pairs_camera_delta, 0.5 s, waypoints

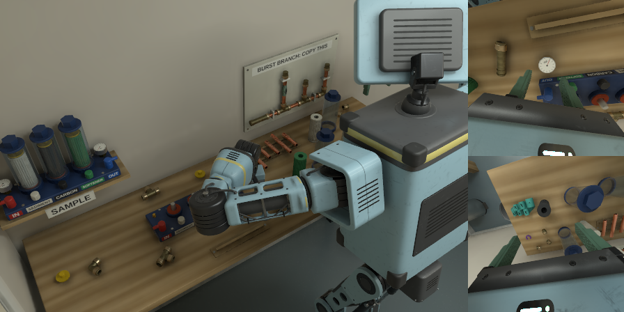R 552 -266 1659, 2 75 66, -84 36 -39, 110. L 44 136 1495, 1 71 71, -98 14 -12, 56. Base. Camera 1190, -2 -74 -67

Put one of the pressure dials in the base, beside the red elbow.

R: position x=+0 y=+0 z=+0 | L: position x=+5 y=+26 z=+13 rotation rx=-2.8 ry=-4.5 rz=-4.6 | base forward=+0 left=+0 turn_left=+0.0
